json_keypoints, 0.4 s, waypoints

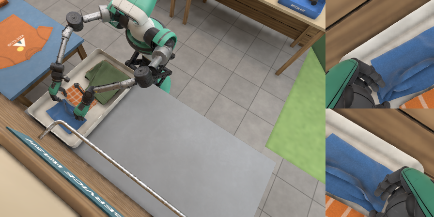R 718 -120 68, -3 16 -99, 100 7 -1, 25, tips 15 27 124, 21 67 125, 4 67 125, -12 68 121, -28 70 109. L 705 62 69, 4 -16 -99, -100 -8 -3, 26, tips 15 -26 124, 21 -67 125, 4 -67 125, -12 -68 121, -28 -70 109. Base. Camera 749 725 1234, -34 -23 -91, -66 75 6
{"right": {"points": [720.8, -140.2, 186.3, 695.0, -122.0, 68.3, 740.3, -118.8, 67.7], "thumb": [14.5, 26.7, 124.4], "index": [20.8, 67.0, 125.3], "middle": [3.8, 67.0, 125.3], "ring": [-12.4, 67.6, 121.3], "little": [-27.7, 69.7, 109.1]}, "left": {"points": [700.1, 80.5, 187.0, 682.5, 59.8, 67.9, 728.3, 63.4, 69.3], "thumb": [14.5, -26.4, 124.1], "index": [21.1, -67.4, 125.2], "middle": [3.9, -67.4, 125.1], "ring": [-12.5, -68.0, 121.5], "little": [-27.8, -69.8, 109.0]}, "base": [0.0, 0.0, 0.000]}

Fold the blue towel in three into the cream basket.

{"right": {"points": [720.2, -139.8, 198.3, 694.9, -121.6, 80.1, 741.4, -118.4, 79.9], "thumb": [14.6, 26.0, 124.4], "index": [20.8, 67.1, 125.2], "middle": [3.8, 68.0, 125.3], "ring": [-12.4, 67.7, 121.2], "little": [-27.7, 70.4, 109.1]}, "left": {"points": [701.0, 80.6, 199.1, 683.2, 59.9, 80.0, 729.2, 63.5, 81.4], "thumb": [14.8, -26.8, 124.1], "index": [21.1, -66.6, 125.1], "middle": [3.9, -67.7, 125.1], "ring": [-12.5, -68.1, 121.4], "little": [-27.7, -70.2, 109.0]}, "base": [0.0, -0.1, 0.000]}
